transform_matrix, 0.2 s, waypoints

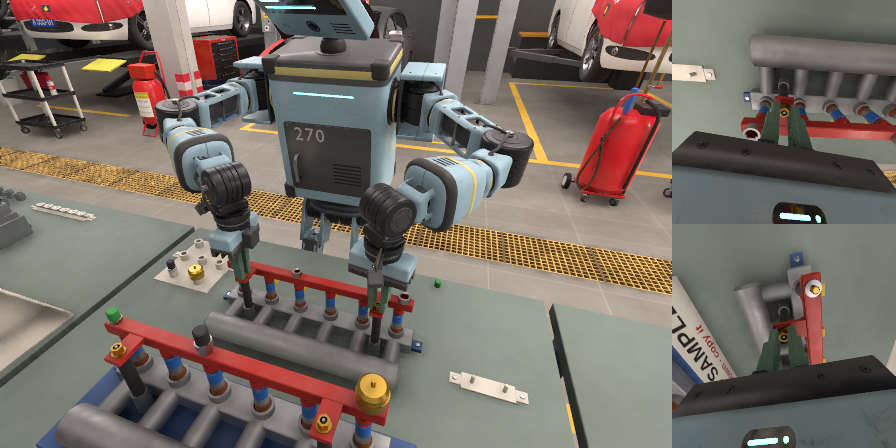R 530 -37 996, 0 0 -100, -100 -2 0, 12. L 532 263 996, 0 -1 -100, -17 -99 1, 12. Base. Camera 1019 340 1486, -80 -27 -54, -32 95 0
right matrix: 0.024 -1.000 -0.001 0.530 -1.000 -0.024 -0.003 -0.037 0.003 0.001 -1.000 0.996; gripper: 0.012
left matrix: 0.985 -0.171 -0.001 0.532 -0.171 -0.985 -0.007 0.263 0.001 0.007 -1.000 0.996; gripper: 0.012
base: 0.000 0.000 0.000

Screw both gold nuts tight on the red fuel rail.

right matrix: -0.479 -0.878 -0.002 0.530 -0.878 0.479 -0.003 -0.037 0.003 0.001 -1.000 0.997; gripper: 0.000
left matrix: 0.773 -0.634 0.004 0.532 -0.634 -0.773 -0.008 0.263 0.009 0.004 -1.000 0.996; gripper: 0.000
